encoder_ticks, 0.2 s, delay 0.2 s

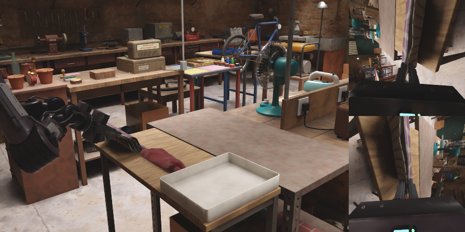R joints 20 30 -71 107 51 -56 -63, 521 -72 85, 83 0 -55, 55 0 83, 8. L joints -9 6 -35 109 39 -40 -96, 521 83 87, 83 -1 -55, -55 -1 -83, 8. Torso joints 821. Base. Camera 22 -1152 526, 55 78 -30, 81 -59 -3
2278,2394,1237,3264,2623,1408,1328,8,1948,2119,1646,3292,2495,1590,957,8,821,0,0,2048

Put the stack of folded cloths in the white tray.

2269,2355,1397,3280,2413,1284,1368,0,2048,2079,1663,3281,2545,1418,881,0,821,0,0,2048
